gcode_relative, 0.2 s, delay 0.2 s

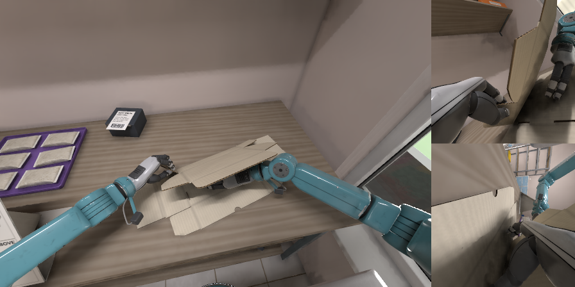R 479 -110 9, 68 22 -70, -28 96 3, 96, tips 15 -25 116, 21 119 117, 4 119 118. L 503 67 54, 35 -54 -77, -67 43 -60, 0, tips 13 -46 122, 20 -56 125, 5 -58 124. Base. Head -11 48. Camera 146 -15 556, 66 -13 -74, -20 -98 0

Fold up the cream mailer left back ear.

T2 G91 G1 X5.1 Y2.4 Z2.0 A-4.1 B7.2 C1.5 S0.0
T2 M100 (thumb) 0.4 -1.1 -0.6
T2 M100 (index) 0.0 -1.2 0.8
